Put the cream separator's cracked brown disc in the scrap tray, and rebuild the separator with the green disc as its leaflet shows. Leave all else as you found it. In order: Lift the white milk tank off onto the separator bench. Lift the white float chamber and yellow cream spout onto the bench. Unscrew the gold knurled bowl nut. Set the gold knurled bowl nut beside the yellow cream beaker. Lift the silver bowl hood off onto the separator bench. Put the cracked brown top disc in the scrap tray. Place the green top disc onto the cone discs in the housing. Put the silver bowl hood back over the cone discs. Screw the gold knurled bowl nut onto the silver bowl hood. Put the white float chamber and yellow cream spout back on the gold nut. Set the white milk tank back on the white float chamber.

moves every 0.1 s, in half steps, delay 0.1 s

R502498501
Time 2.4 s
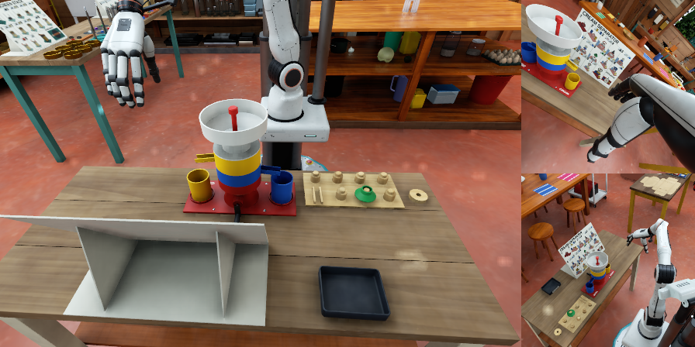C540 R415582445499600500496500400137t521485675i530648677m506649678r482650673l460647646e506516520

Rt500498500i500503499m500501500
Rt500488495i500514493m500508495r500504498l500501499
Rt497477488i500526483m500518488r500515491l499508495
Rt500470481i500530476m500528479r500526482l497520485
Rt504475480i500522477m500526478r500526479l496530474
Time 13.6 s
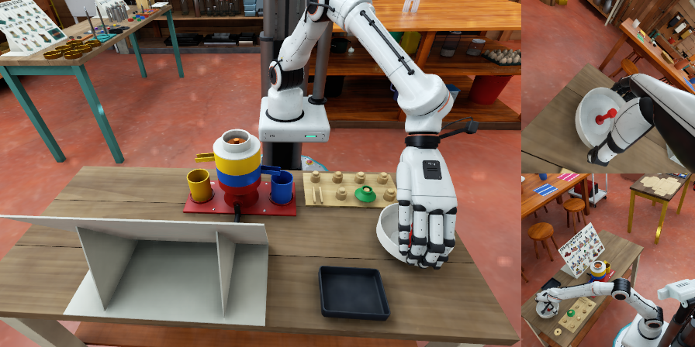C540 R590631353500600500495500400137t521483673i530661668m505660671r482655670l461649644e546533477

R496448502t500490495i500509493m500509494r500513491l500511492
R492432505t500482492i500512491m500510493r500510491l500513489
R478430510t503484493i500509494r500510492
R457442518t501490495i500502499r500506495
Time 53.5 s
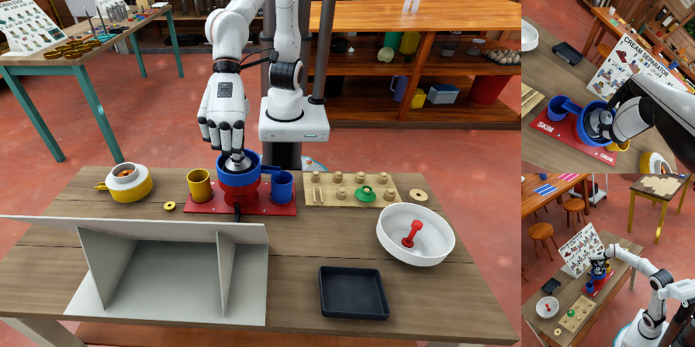C540 R484606395500600500495500400018t522538677i522593679m509561605r486557594l470555584e520515520

Rt500506498i501492497m500500497r500500497l501501498
Rt501512496i502489495m500499495r500500496l501501496
Rr500500496
Rt500513497i501487496m500500495r500500496l501501496
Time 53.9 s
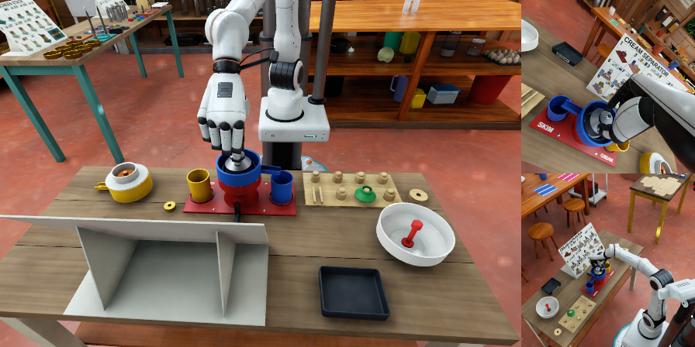C540 R484606395500600500495500400017t522539676i522592678m509561602r486557590l470556581e520515520

Ri501487497m500500495r500500496l501501497
Rr500501496l501501497
Rm500500496r500501496l500501497
R499496502m500500496r500501496l500500497
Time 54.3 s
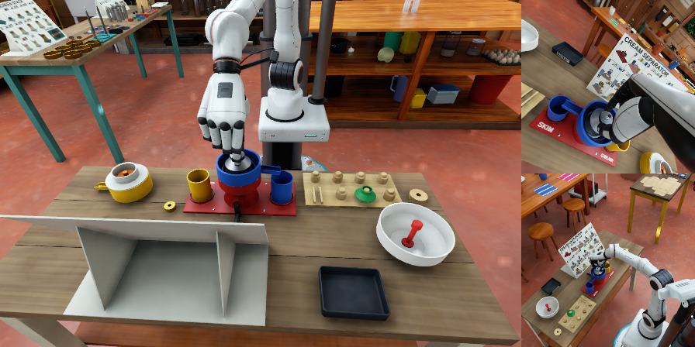C540 R484606395500600500495500400016t522539676i522592678m510561596r486558586l470557577e520515520

R499490502m500500496r499501496l500500497
R499478502m500501496r499501497l500501497
R499458502
R499440502m500502498r500502498l500501498
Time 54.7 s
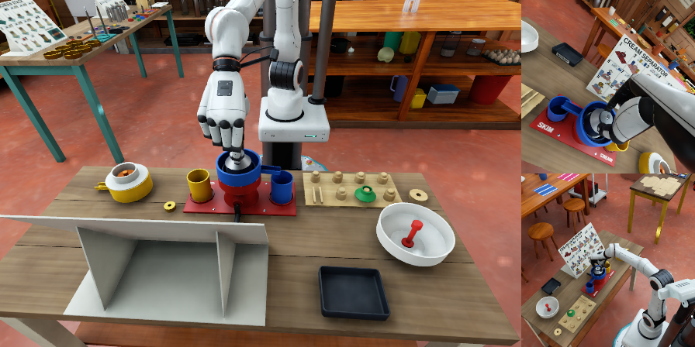C540 R484603395500600500495500400017t522539676i521592678m510562591r486559581l469558574e521514521

R501422503
R502412501i501494498m499502499
R505416496i500497500r499502499
R510434492t500492503i499507503m499498516r500497514l501496512
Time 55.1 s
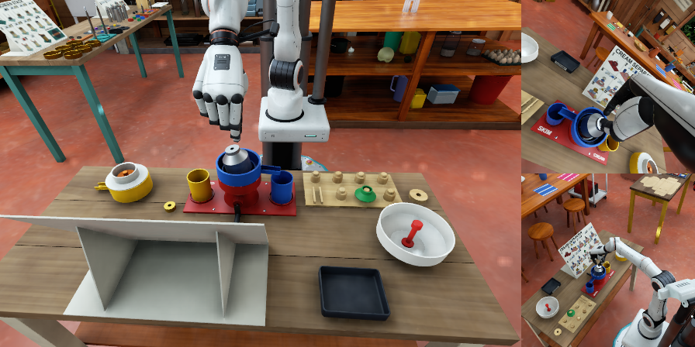C540 R484588395500600499495499400000t522551674i523579675m510563589r486560580l469559572e522514524

R509464493t500497503i499505503
Ri500501502m500499513l501498510
Rt500505500
Rt500503500i500498500
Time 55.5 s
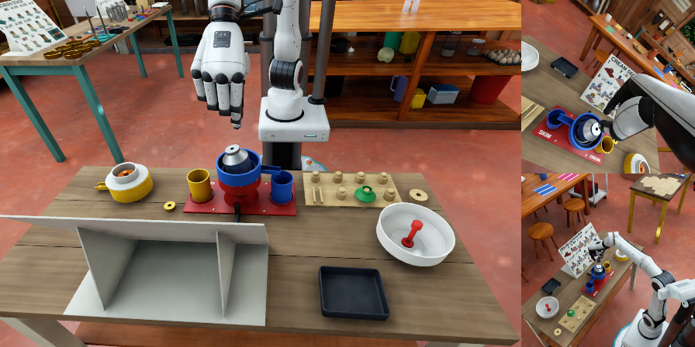C540 R485579394500600500495500400004t522548677i523583678m509561605r486557594l470555584e522514523

R499500502t500503499i500499499
R493508503500500496500t500495500i499506500
R486518503499500490500t499485500i498516500
R477534507496500484500t499480501i498521501
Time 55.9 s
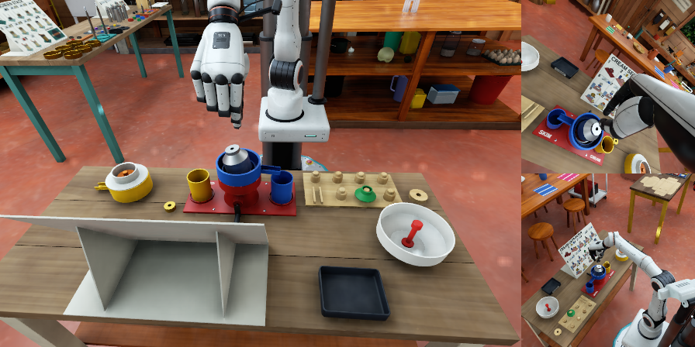C540 R484580394502600500495500400004t522548676i523584678m509562605r486557594l470555584e521514522

R472542509496500479500i499516500
R473538507496500479500
R478532506498500485500
R485522505499502490500
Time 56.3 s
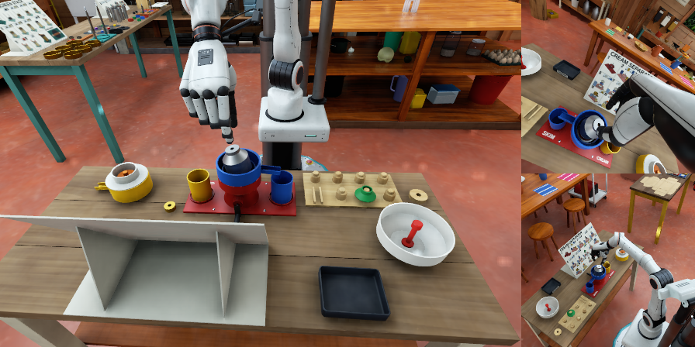C540 R479589395516599497495498400031t521530677i521603678m509562605r486557594l470555584e518515518

R491512504499502495500
R496504502499500497500
hold
hold
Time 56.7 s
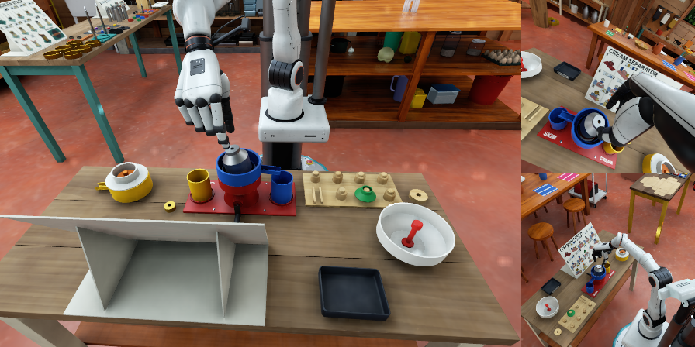C540 R478591395520598497495498400032t521530677i521603678m509562605r486557594l470555584e517515517

hold
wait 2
R502506501
R503514502
R506526501
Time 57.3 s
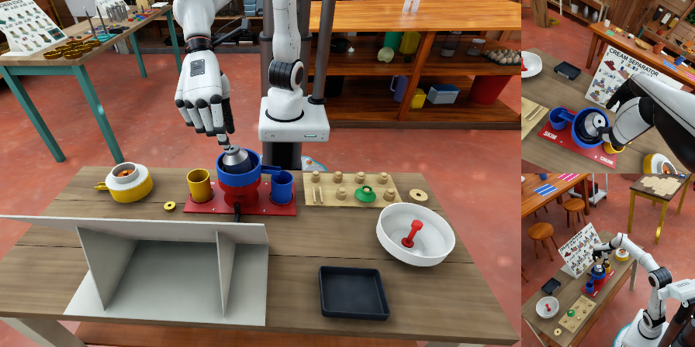C540 R478593395520598497495498400032t521530677i521603678m509562605r486557594l470555584e517515517

R507534500
R507532500
R506522501
R504514500
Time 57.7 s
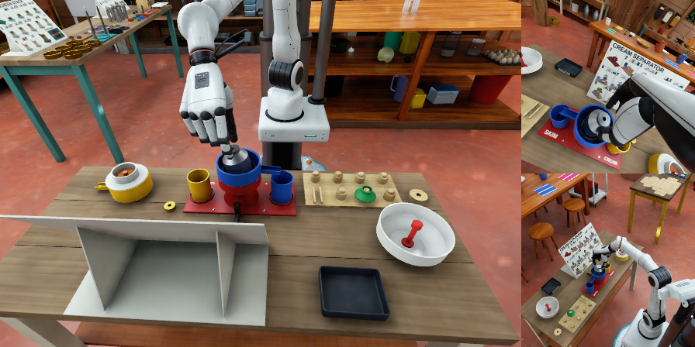C540 R480600395520598497494498400032t521530677i521603678m509562605r486557594l470555584e517515516

R502510501
hold
hold
R502500501
hold
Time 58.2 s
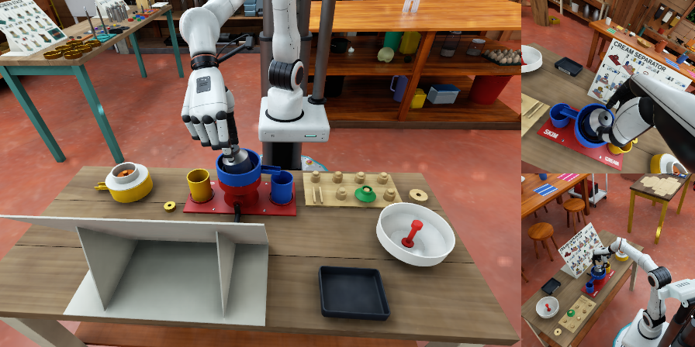C540 R480601395520598497494498400032t521530677i521603678m509562605r486557594l470555584e517515516

Rt501506500i500497500
Rt501508500i500495500
Rt501508500i500495500
R499498502t500506500i500495500
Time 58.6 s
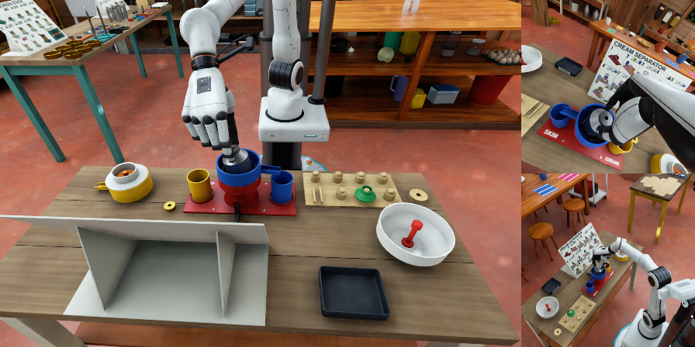C540 R480601395520598497494498400024t522536677i522600678m509562605r486557594l470555584e517515516

Rt500500499i500495500
Ri500495500
Rt500498500i500494500
Ri500499499
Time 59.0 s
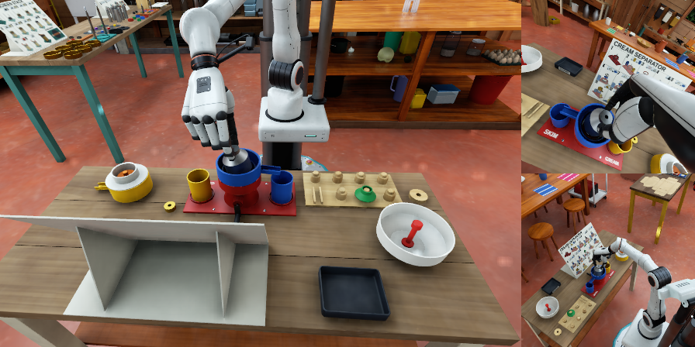C540 R480601395520598497494498400020t522537676i522595678m509562605r486557594l470555584e517515516

Rt500504500i500496499m500500499r500500499l500500499
Rt500508498i500493498m500499495r500500496l500500496
Rt500505499i500496499l501500496
Rt500505499i500496499m500500495r500500496l501501496
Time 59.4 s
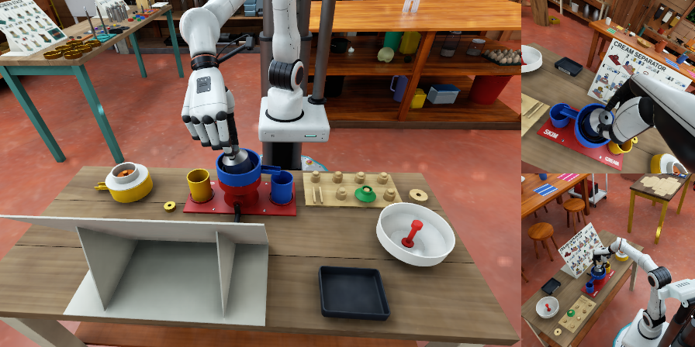C540 R480601395520598497494498400018t522538676i522593678m509561602r486557591l470556582e517515516

Ri500495499m500500495r500500496l501501496
Rr500500496
Rt500506499i501495499m500500496r500501496l500501497
Rm500501497r500501497l500501497
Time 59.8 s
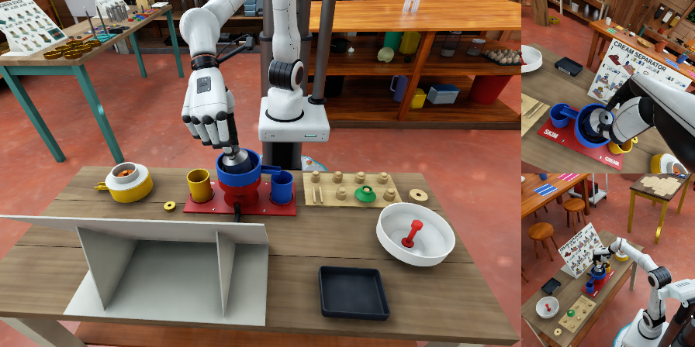C540 R480601395520598497494498400018t522538677i521593678m509561596r486557586l470557578e517515516

Ri501494499m500501497r500501497
Rm500501497r499501497l500501498
Rt500506499m500501497r499502498
Rr499502498l500501499
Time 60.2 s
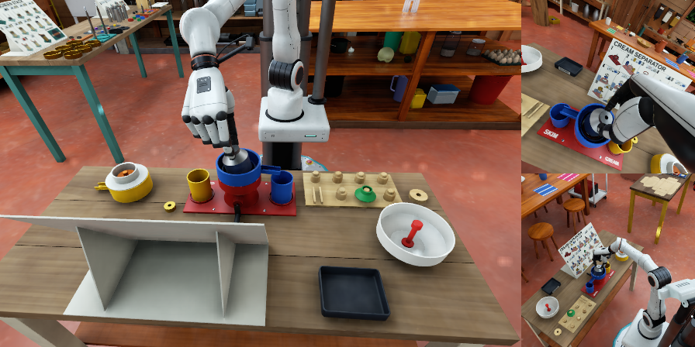C540 R480601395520598497494498400018t522538677i522593678m509562592r486558583l469558574e517515516

Rm500501498r500502498l500501499
Rt500507498i501493498r500502498
R500496500t500508498i501492498l500500499
R502490501m500501499
R501480503r500500499
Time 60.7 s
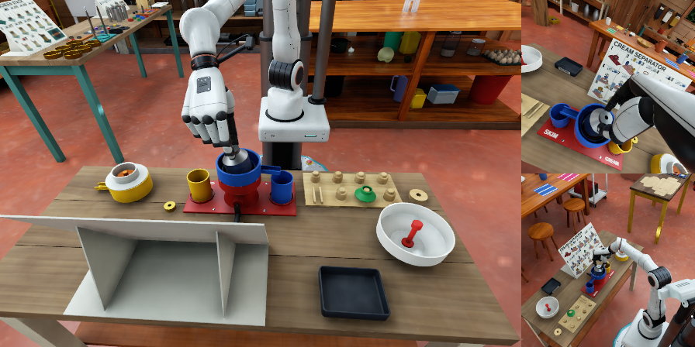C540 R480601395520598497494498400018t521538676i522592678m509564590r486561580l469559573e517515516

R499460502t501509498i501492498
R499442502
R501426503t501510498i501490498
R502420501t501511498i501489497
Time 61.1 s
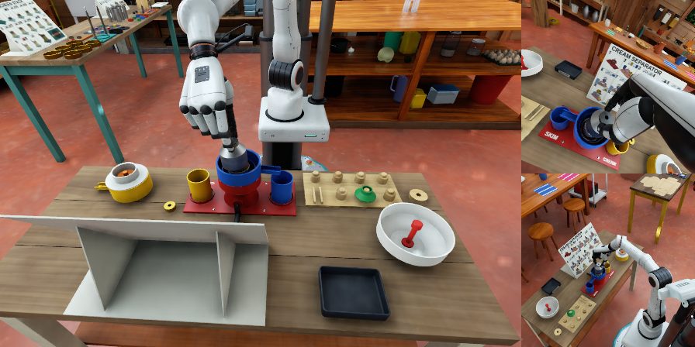C540 R480592395520598497494498400018t521539676i522592678m509564589r486561580l469559573e518515518

R510430494
R523448485501500503500
R541476471501500505500t500504499
R553498462500500507500t499494502i498508503m499498516r500496514l501497512
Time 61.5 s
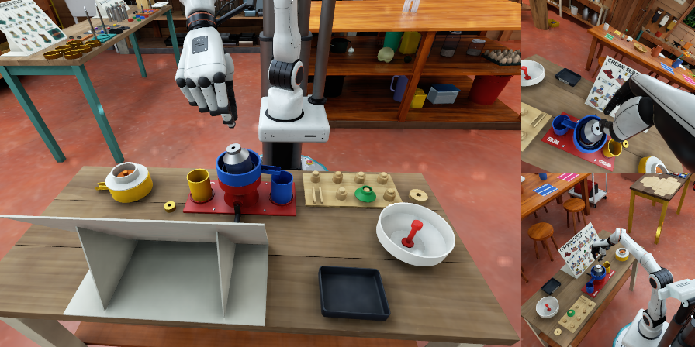C540 R483578393519598497494498400003t522549674i523582675m509564589r486561580l469559573e519515519

R540508472t499497502i499505503
Rt499498502m499499513
R499500502500500500500t500503501i500497501m500500504
Rt500505500i500495500
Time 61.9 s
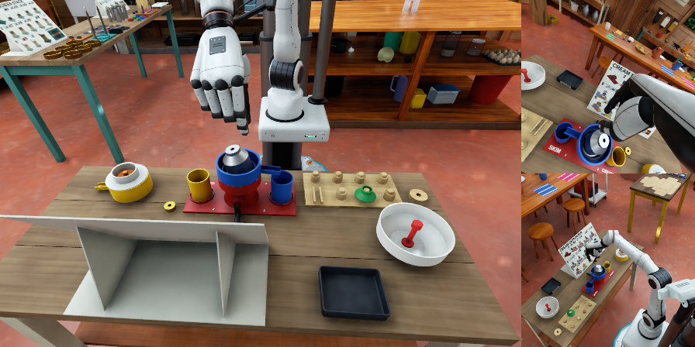C540 R490579388516599497494498400007t521547676i522588678m509562605r486557593l469556584e519515518

Rt500505500i500494500
Rt500505500i501494500
Rt500504500i501494500
Rt500504500i501494500
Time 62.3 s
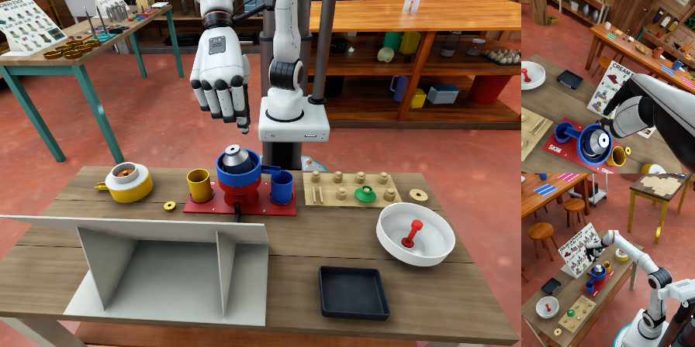C540 R489579388516599497494498400000t522552677i523581679m509562605r486557594l469556585e519515518

Rt500504500i501494500
Rt499497500i499504500
R492504505t500490500i499511499
R485512510501500498500t500485500i498517499
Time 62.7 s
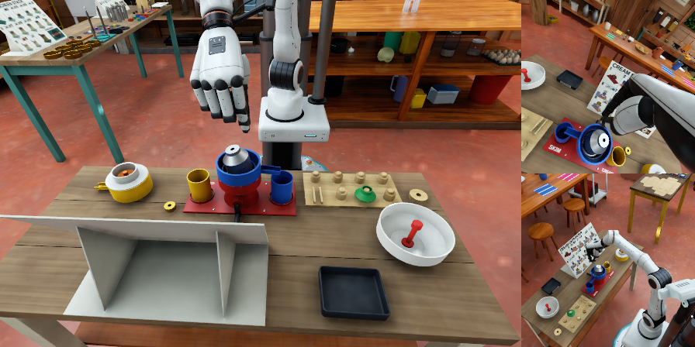C540 R489579388516599497494498400000t521554677i523578679m509562605r486557594l469556585e519515518

R470526515502500497500t500482500i498518500
R459536522503500495500t500482500i499518500
R455544525504500493500
R462544521503498495500
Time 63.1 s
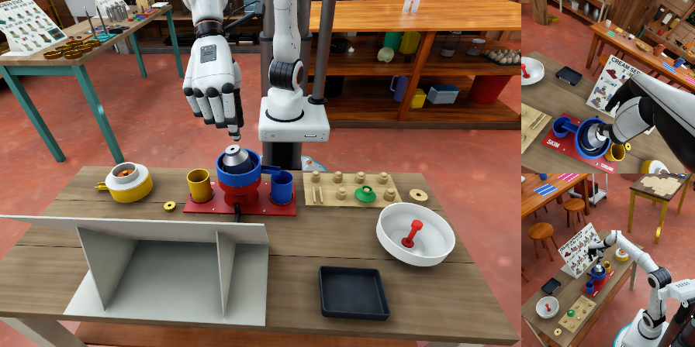C540 R482586392519598499494500400027t521533677i522600678m509562606r486557594l469556585e517515516

R479548516502498497500
R495550509
R505544503
R508532502
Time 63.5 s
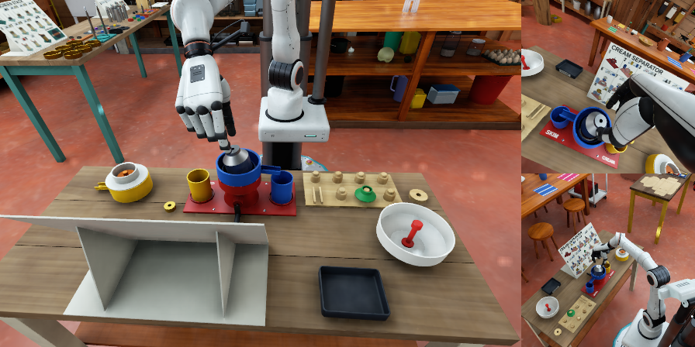C540 R479597394521598501495502400033t521529677i522604678m509562605r486557594l469556585e515516514

R506520501
R503514502
hold
R502500501
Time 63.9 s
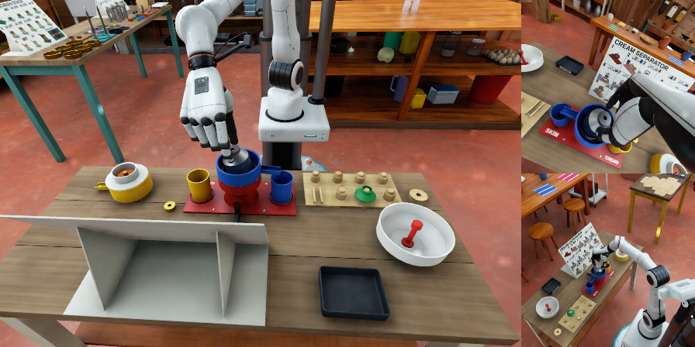C540 R480601394521598501495502400033t521529677i522604678m509562605r486557594l469556585e515516514

hold
hold
Rt500505500i500498500
Rt500507500i500496500
hold
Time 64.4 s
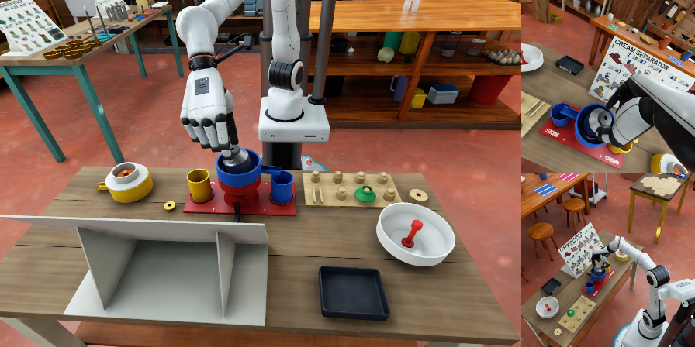C540 R480601394521598501495502400030t521531677i522603678m509562605r486557594l469556585e515516514

Rt500505500i500496500
Rt500504500i500496500
Rt500504500i500496500
Rt500499500i500496500
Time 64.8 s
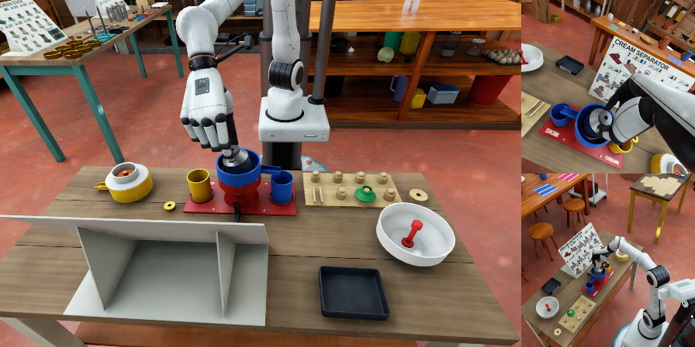C540 R480601394521598501495502400022t521537677i522599678m509562605r486557594l469556585e515516514

Ri499496500
Ri499496500
Ri500496500
Ri500495500
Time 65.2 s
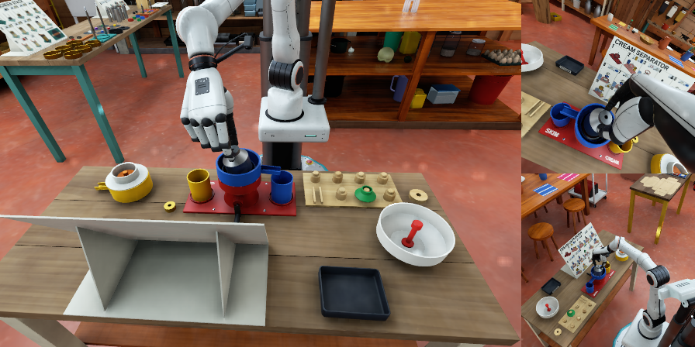C540 R480601394521598501495502400021t521536677i521595678m509561605r486557594l469556585e515516514

Rt500503499i500497499
Rt501508498i501494498m500500497r500501498l501500498
Rt501512497i501490497m500499495r500500496l501501496
Rm500500495r500500496
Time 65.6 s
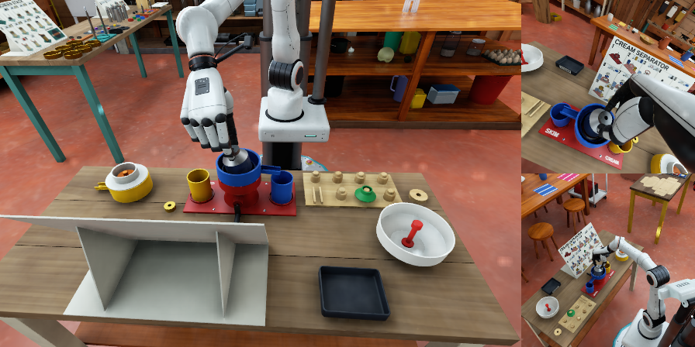C540 R480601394521598501495502400018t522538676i522592678m509562604r486557593l470556584e515516514

Rt500511498i501490498m500500495r500500496l501501496
Rm500500495r500500496l501501497
Ri502489497m500500496r500501496l501501497
Rt501512498m500500496r500501496l500501497
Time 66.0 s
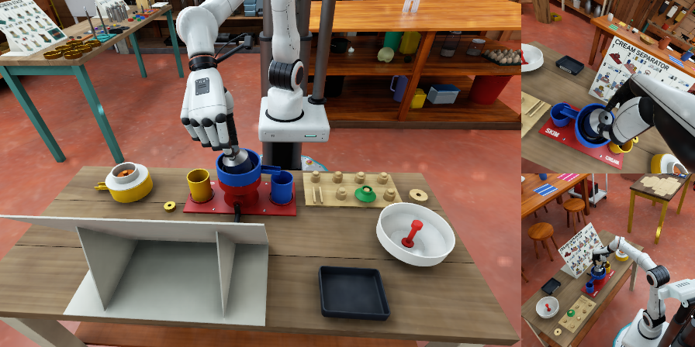C540 R480601394521598501495502400017t521538676i522592678m509561597r486557587l470557579e515516514

Rm500500496r500501496l500500497
R499492502m500500496r500501496l500500497
R499484502m500501496r499501496l500501497
R502472501
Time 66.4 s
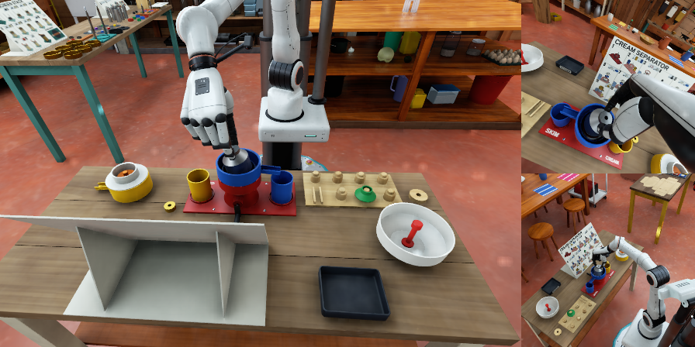C540 R480600394521598501495502400017t522538677i522592677m509562592r486558582l470558575e516516514

R502460501t501512497m500502498r499502498l500501498
R499454502t501513497i501488497
R499456502
R499468502r500502499
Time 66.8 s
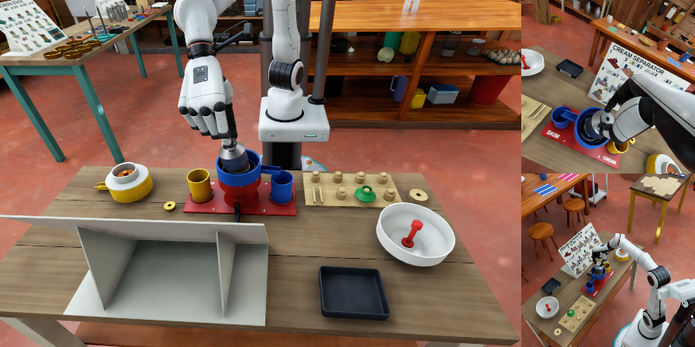C540 R480592394521598500495501400004t522548674i523582675m509564589r485560580l469559573e516515516

R502482501t500504500i500497500
R502494501t499492503i498509504m499498516r500497514l501496512
Rt499495503i499507504
Rt499499502i499503502
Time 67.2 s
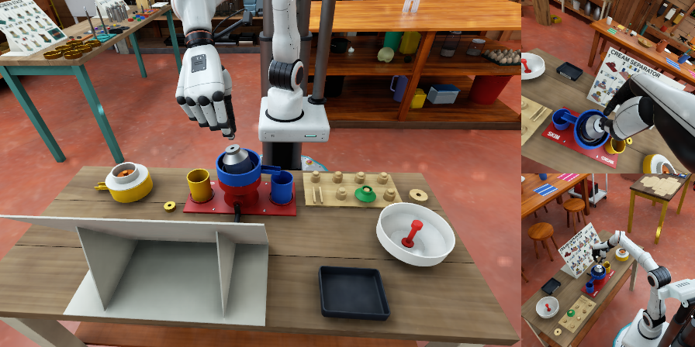C540 R480589394521598501495502400003t522549675i522585677m509561598r486558587l469556579e516515516

Ri500495500
Rt499506500i500494500
Rt500505500i501495500
Rt500504500i501495500
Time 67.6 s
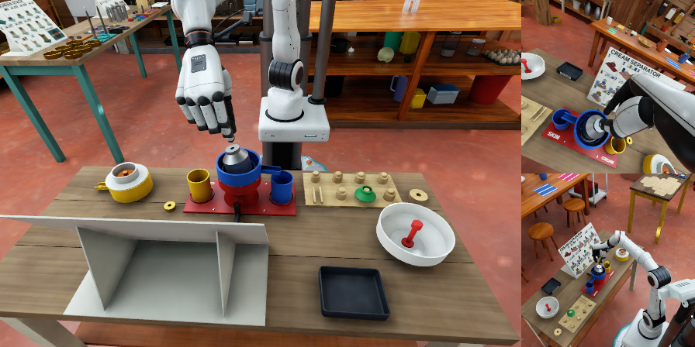C540 R480589394521598501495502400000t521552677i522582678m509562605r486557593l470555584e516515516

Rt500504500i500495500
Rt500504500i500495499
Rt500500501i500499500m500500502
Rt499482504i500514504m499502519
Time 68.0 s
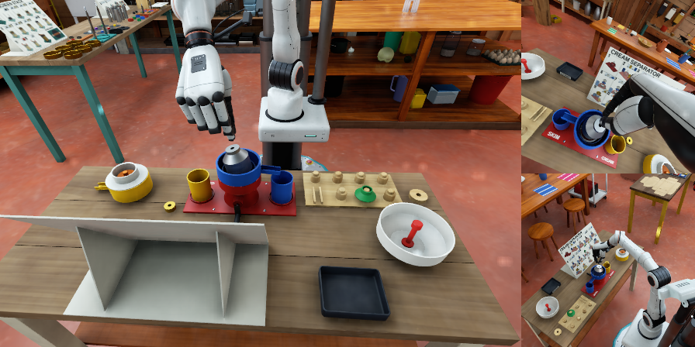C540 R480589394521598501495502400000t521556677i523576678m508562605r486557593l470555584e516515516

Rt499463504i502543504m498516547
Rt501449501i507561499m498558565
Rt501449496i507547497m499574550
Rt501464494i508534494m502560522
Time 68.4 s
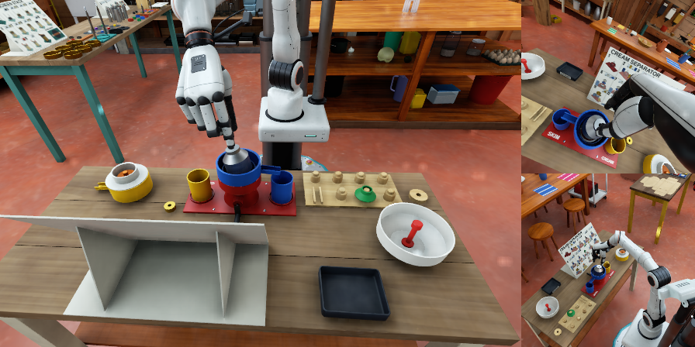C540 R480589394521598501495502400077t521512681i527623683m506597668r486557593l470555584e516515516

Rt500480495m503529503
Ri503508498m502516500
Ri501504499m501510500
Rt500499500
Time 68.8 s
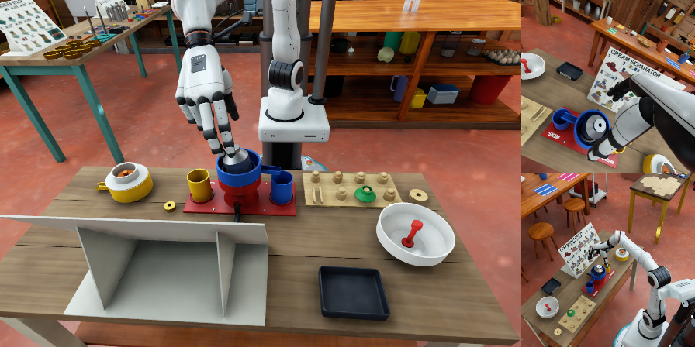C540 R480589394521598501495502400137t522485675i533648677m509645678r486557593l470555584e516515516

hold
hold
R500506504497500501500t500512502i500494501m500495500
R498518508495502501500i500489501m500489500
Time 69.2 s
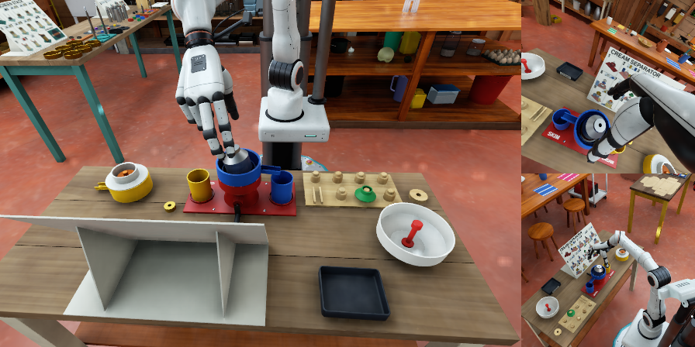C540 R480589394521598500495501400137t521484675i533649677m509649678r486557593l470555584e517515516

R497532512491502499500t500511501i500488501m500488500
R497542512487502499500t500509500i500489500m500488500
R499542509t500509500i500489500m500488500
R502536504496500500500t500510500i500489500m500488500
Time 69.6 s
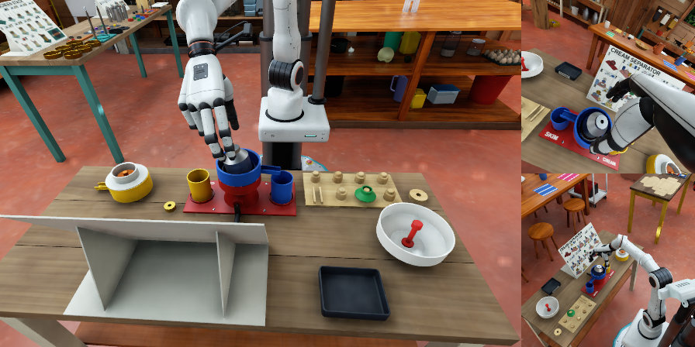C540 R479597396521598493494494400112t522500677i533633678m509634678r486557593l470555584e518515519

R504522500t500510500i500489500m500488500
R504514500t500509500i500489500m500488500
Rt500509500i500489500m500488500
Rt500509500i500489500m500488500
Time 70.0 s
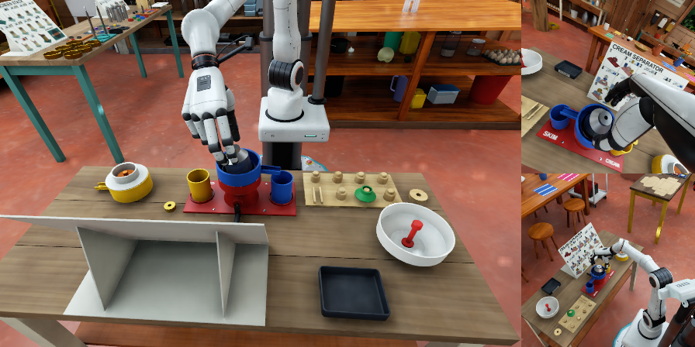C540 R480602396521597492494493400085t522512677i533618678m509618678r486557594l470555584e518515518

Rt500509500i500489500m500489500
Rt500509500i500495500m500495500
Rt500498500i500499500m500499500
Rt500503499i500497499m500497499r500500499l501500499
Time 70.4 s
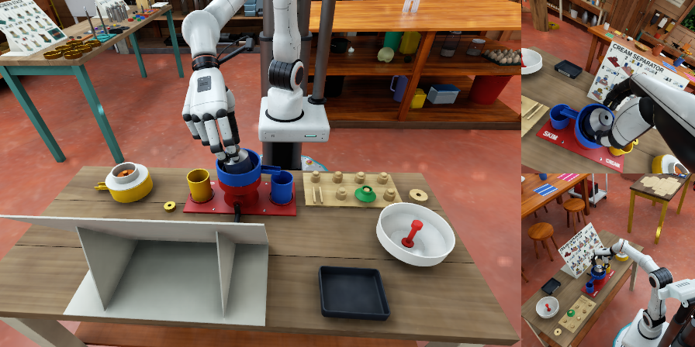C540 R480601396521597492494493400063t522523677i533607678m509606678r486557593l470555584e518515518

Ri500497500m500499500r500500501l501500500
Rt500505500m500499500
Rt500502500m500499500r500500501
Rt500507499i500497499m500497499r500500498l500500499
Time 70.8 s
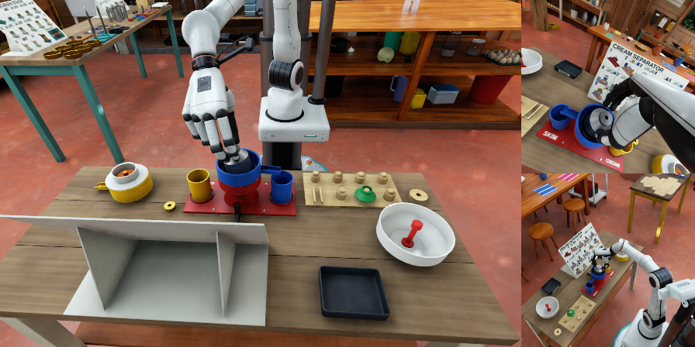C540 R480601396521597492494493400059t522525677i533605678m509605678r486557594l470555584e518515518

Rt500502500i501500500m500501500r500500499l500500501
Rm500501500
Rr500500501l500500501
Ri500501500
Rt500503500i500496500m500497500
Rt500505500i500494500m500496500
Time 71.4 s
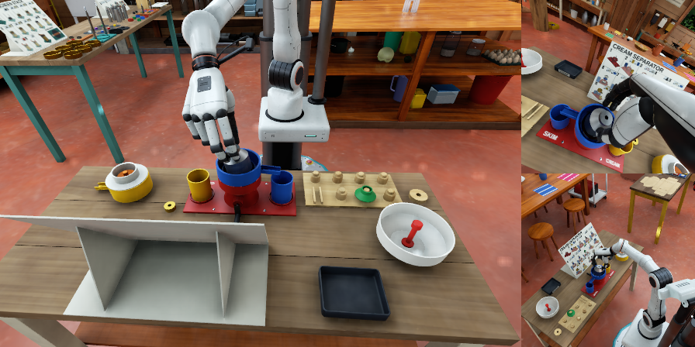C540 R480601396521597492494493400056t522527677i534605678m509605678r486557594l469555585e518515518

Rt500505500m500496500
Rt500505500i500494500m500496500
Rt500504500i500494500m500496500
Rt500504500i500494500m500496500
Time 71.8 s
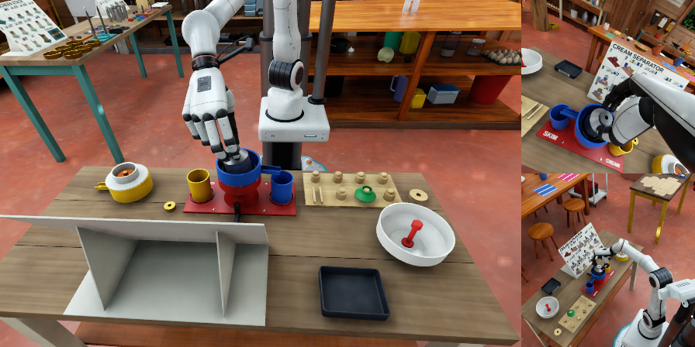C540 R480601396521597492494493400044t522533677i534597678m509599678r486557594l469555585e518515518

Rt500504500i500494500m500496500
Rt499504500i500494500m500496500
Rt499504500i500494500m500496500
Rt500499500i499494500m500496501
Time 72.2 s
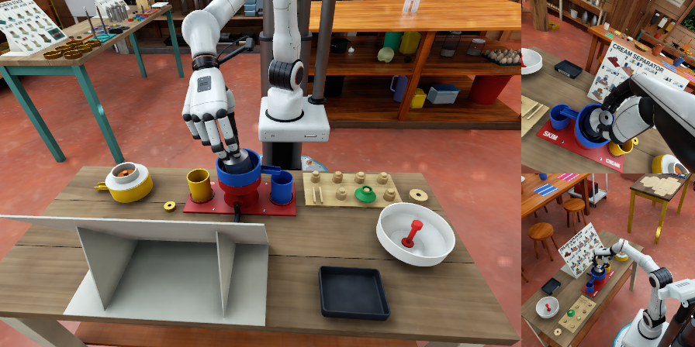C540 R480601396521597492494493400034t521537677i534590678m509594678r486557594l469555585e518515518

Rt500499500i499499500m500496501
Rt500503500i499497499m500500499
Rt500510498i499495498m500499498r500500498l501500498
Rt501515497i499492498m500496498r500500496l501501496
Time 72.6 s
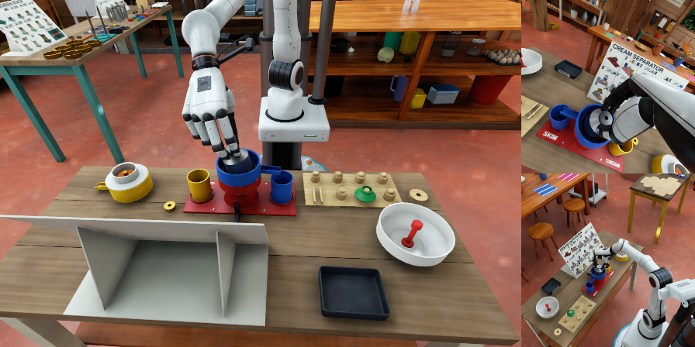C540 R480601396521597492494493400032t521537677i534588679m509592678r486557594l469555585e518515518

Rt501515497i499492498r500500496
Rm500494499r500500496l501501496
Rt501512498m500495499r500500496l501501496
Rt501512497m500495498r500501496
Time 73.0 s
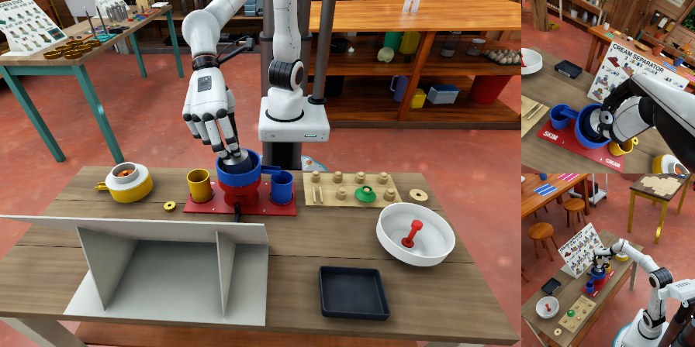C540 R480601396521597492494493400030t521539677i534588679m509592678r486557589l470556580e518515518

Rt501514497m500494498r500501496l500501497
Rt501515496i498491497m500494497r500501496l500501497
Rt501511497i499493498m500496498r500501496l500501497
Rt501512497m500495498r500501496l500501497
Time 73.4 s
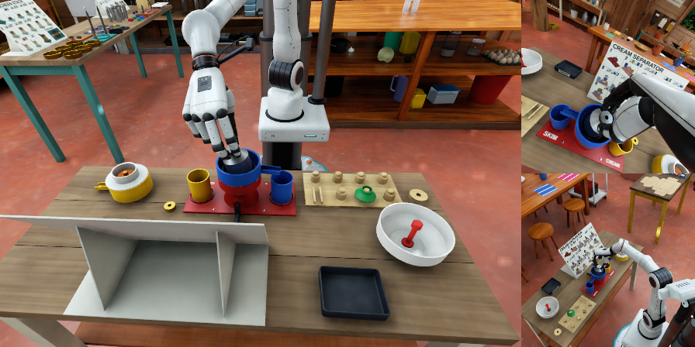C540 R480601396521597492494493400029t521539677i534587679m509592678r486558583l470558576e518515518

Rt501514496i498492497m499494498l500501497
R499496502t501511498i498493498m499496499r499502498l500501498
R499494502
R499488502t501513497m500495498r499502499
